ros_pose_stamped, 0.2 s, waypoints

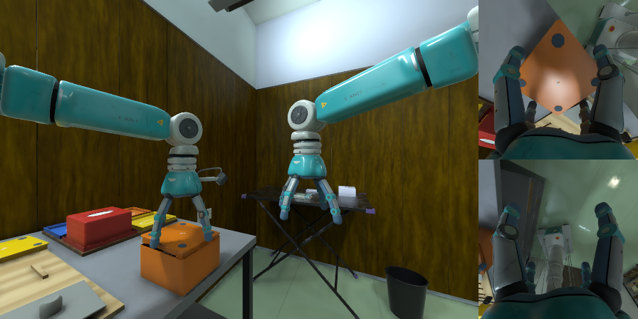R 594 -154 125, 0 2 -100, -83 -56 -1, 126, tips 0 -73 123, 72 0 123, 0 73 123, -72 0 123. L 567 124 91, 0 -1 -100, -49 -87 1, 124, tips 0 70 124, 67 0 125, 0 -68 124, -67 0 125. Base. Head 0 0. Camera 168 0 242, 100 0 0, 0 -100 0
right_pose: {position: {x: 0.5941, y: -0.1537, z: 0.1248}, orientation: {x: -0.883, y: 0.470, z: 0.003, w: 0.008}}
right_gripper: {position: 0.1261}
right_thumb: {thumb_x: 0.0000, thumb_y: -0.0726, thumb_z: 0.1231}
right_index: {index_x: 0.0722, index_y: 0.0000, index_z: 0.1234}
right_middle: {middle_x: 0.0000, middle_y: 0.0727, middle_z: 0.1234}
right_ring: {ring_x: -0.0725, ring_y: 0.0000, ring_z: 0.1233}
left_pose: {position: {x: 0.5673, y: 0.1235, z: 0.0905}, orientation: {x: 0.968, y: -0.253, z: 0.000, w: 0.003}}
left_gripper: {position: 0.1243}
left_thumb: {thumb_x: 0.0000, thumb_y: 0.0698, thumb_z: 0.1241}
left_index: {index_x: 0.0672, index_y: 0.0000, index_z: 0.1247}
left_middle: {middle_x: 0.0000, middle_y: -0.0679, middle_z: 0.1242}
left_ring: {ring_x: -0.0675, ring_y: 0.0000, ring_z: 0.1251}
base: {forward: 0.0000, left: 0.0000, turn_left: 0.000}
head: {pan: 0.001, tilt: 0.002}

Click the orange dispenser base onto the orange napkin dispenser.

right_pose: {position: {x: 0.5942, y: -0.1539, z: 0.1248}, orientation: {x: -0.881, y: 0.472, z: 0.002, w: 0.006}}
right_thumb: {thumb_x: 0.0000, thumb_y: -0.0725, thumb_z: 0.1231}
right_index: {index_x: 0.0716, index_y: 0.0000, index_z: 0.1238}
right_middle: {middle_x: 0.0000, middle_y: 0.0726, middle_z: 0.1234}
left_pose: {position: {x: 0.5672, y: 0.1235, z: 0.1039}, orientation: {x: 0.977, y: -0.215, z: -0.001, w: 0.003}}
left_gripper: {position: 0.1259}
left_thumb: {thumb_x: 0.0000, thumb_y: 0.0705, thumb_z: 0.1232}
left_index: {index_x: 0.0702, index_y: 0.0000, index_z: 0.1227}
left_middle: {middle_x: 0.0000, middle_y: -0.0695, middle_z: 0.1235}
left_ring: {ring_x: -0.0694, ring_y: 0.0000, ring_z: 0.1242}
head: {pan: 0.009, tilt: 0.011}
